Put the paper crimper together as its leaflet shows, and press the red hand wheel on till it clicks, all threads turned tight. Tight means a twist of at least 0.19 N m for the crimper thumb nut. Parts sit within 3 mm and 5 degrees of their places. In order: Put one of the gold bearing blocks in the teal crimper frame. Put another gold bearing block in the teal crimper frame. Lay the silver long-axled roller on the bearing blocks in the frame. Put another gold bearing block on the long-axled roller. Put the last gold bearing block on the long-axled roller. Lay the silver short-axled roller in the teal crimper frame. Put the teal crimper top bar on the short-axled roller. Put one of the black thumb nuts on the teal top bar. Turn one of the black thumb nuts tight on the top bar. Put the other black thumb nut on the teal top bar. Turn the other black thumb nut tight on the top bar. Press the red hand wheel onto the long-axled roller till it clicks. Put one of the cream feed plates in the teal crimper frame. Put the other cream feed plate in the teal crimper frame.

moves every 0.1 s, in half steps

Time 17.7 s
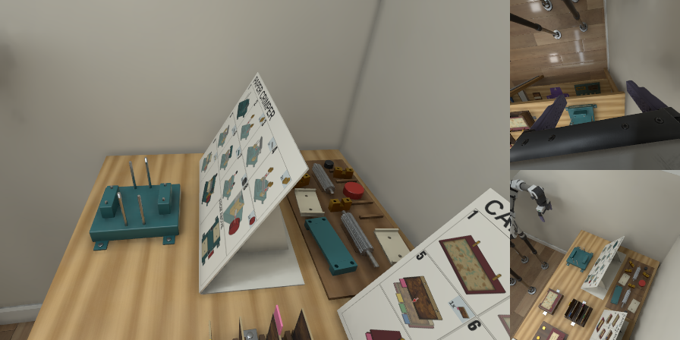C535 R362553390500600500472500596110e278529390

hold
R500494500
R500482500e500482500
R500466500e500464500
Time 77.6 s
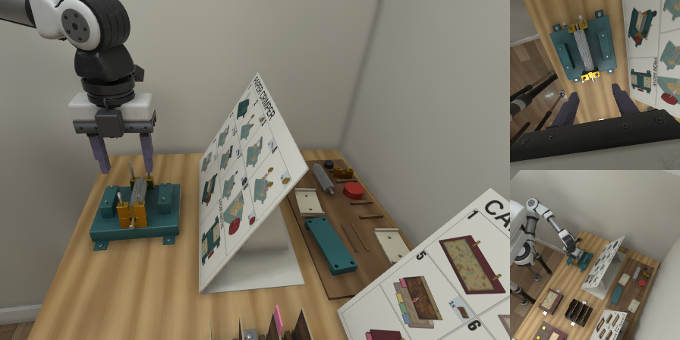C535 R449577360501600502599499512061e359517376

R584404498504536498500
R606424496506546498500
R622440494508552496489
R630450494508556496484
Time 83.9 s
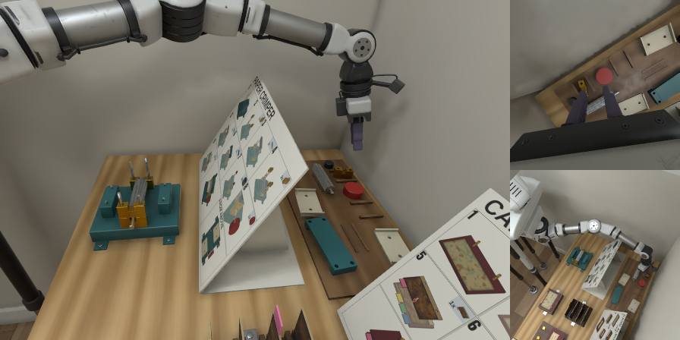C535 R569590413526596491485495401029e465522404

R505550529504494497500e510502485
R506538533507494495500e508500487
R506526531507494495500e507500489
R505516525504496497500e505500491
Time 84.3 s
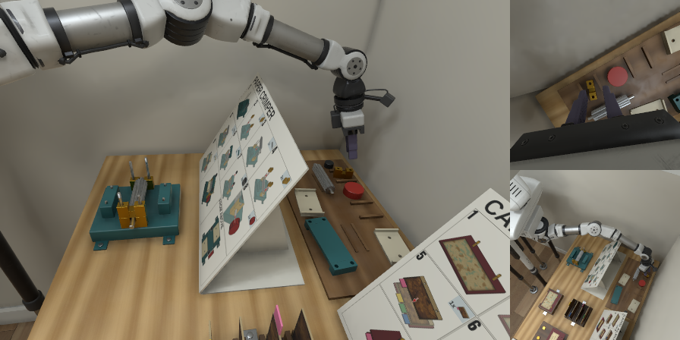C535 R570599419529595496489499401029e467522401

R502510516502498496500e507498495
Re502496498
R500502502
hold
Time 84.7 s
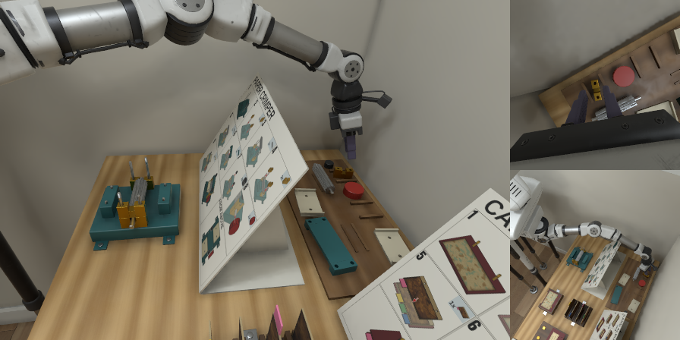C535 R570600421531595497490500400029e468522400

hold
R500504500
R500520500
R500538500e501532508
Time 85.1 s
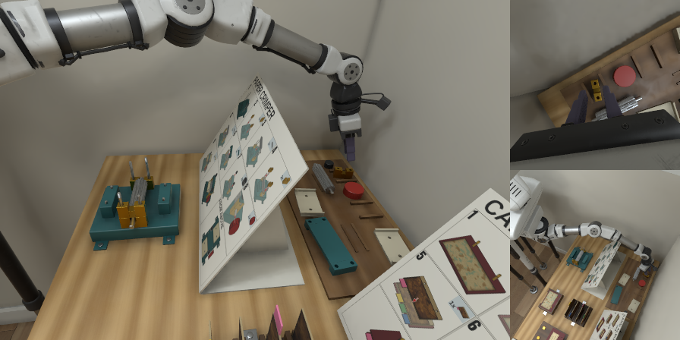C535 R570603421531595497490500400029e468523400

R500554500e503546510
R502556500e501554510
R500546498e501542506
R500532500e500530502
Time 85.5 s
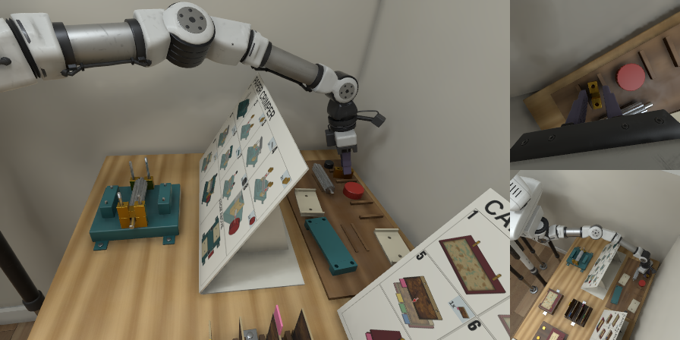C535 R570613421531595497490500400029e468532402

Re500514500
R500504500
hold
R500500500500500500478
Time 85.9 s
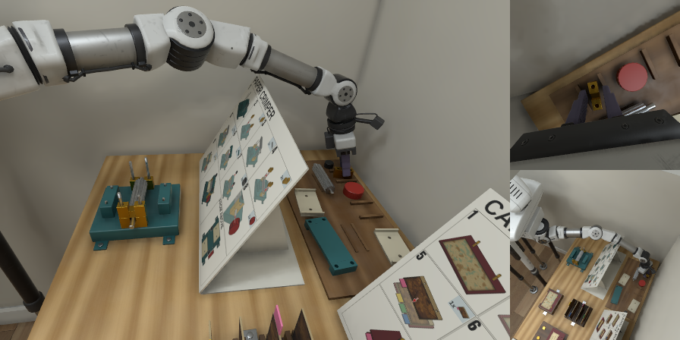C535 R570614422531595497490500400029e468534402

R500502500
hold
hold
hold
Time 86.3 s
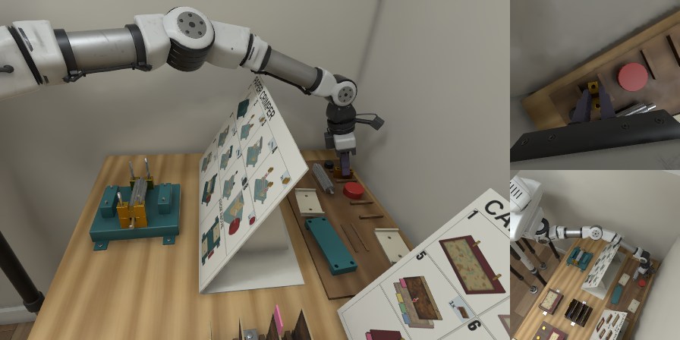C535 R570614422531595497490500400016e468534402

hold
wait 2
R500474500e495490505
R500446500e488480513
R496410500e482458518
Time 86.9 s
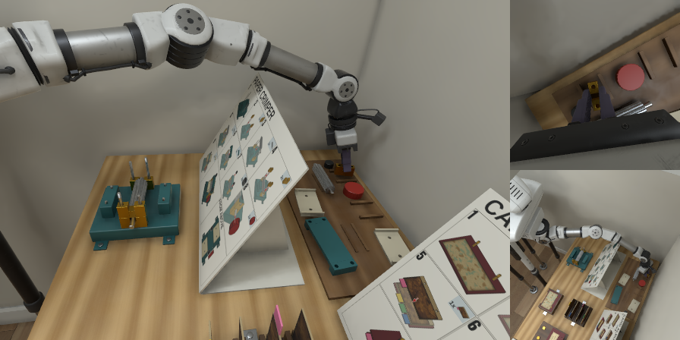C535 R570609422531595497490500400016e467532403

R492388499e480440514
R488374501e476428511
R484372496e474436513
R482372498e475440509
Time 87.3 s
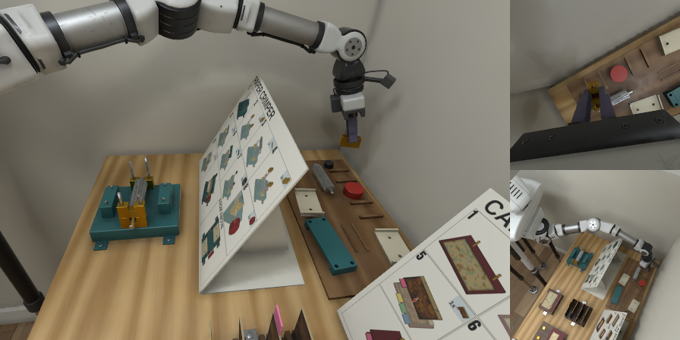C535 R568585421531595497490500400016e461519406

R482374498e478442501
R482378496e482444496
R482388496e484460496
R486414498e490476497
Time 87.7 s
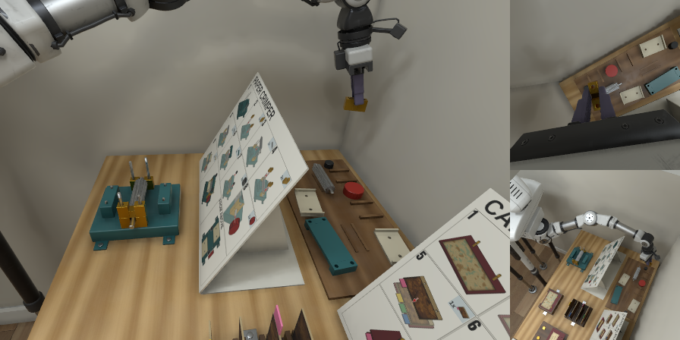C535 R564560420531595497490500400016e457508406

R492442501e497484496
R498470500e500488496
Re500496498
hold
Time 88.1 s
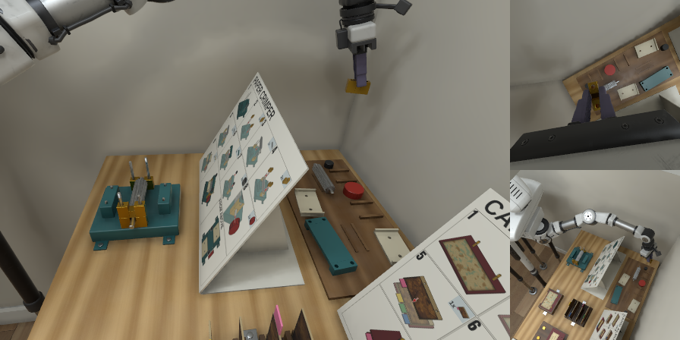C535 R563553420531595497490500400016e456506406

hold
B500499500
B499495500
B498488500
